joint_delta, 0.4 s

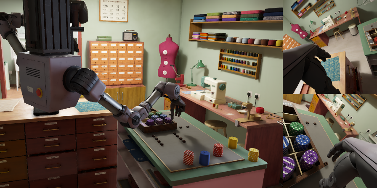R joints 43 8 79 14 -85 -8, 674 -315 1012, 0 2 -100, 99 14 0, 58, tips 15 10 125, 24 83 125, 5 84 125, -11 40 66, -27 38 60. L joints 18 138 119 125 -51 25, 416 414 1378, 0 0 -100, -100 0 0, 96, tips 15 12 123, 26 -105 124, 5 -106 125, -16 -106 122, -40 -102 103. Torso joints 803. Base. Camera -699 -1166 1545, 75 62 -24, 64 -77 3

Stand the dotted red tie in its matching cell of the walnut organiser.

R451623550584498548501t500500500i500501500m500501500r500500500l500500499 L500501500500500500500 B500500500
